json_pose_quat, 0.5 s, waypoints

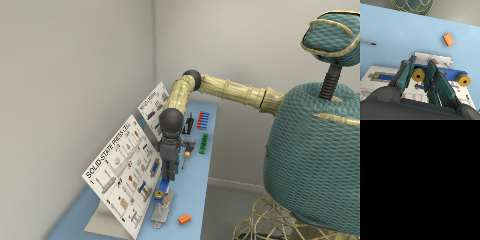R 582 187 139, 0 0 -100, 13 99 0, 29. Base. Camera 432 856 737, 15 -87 -47, -98 -19 3
{"arm": {"position": [0.582, 0.187, 0.139], "rotation": [0.002, 0.067, 0.998, 0.001], "gripper": 0.029}, "base": [0.000, 0.000, 0.000]}

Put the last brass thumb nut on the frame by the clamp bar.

{"arm": {"position": [0.587, 0.197, 0.140], "rotation": [0.000, 0.462, 0.887, 0.005], "gripper": 0.019}}
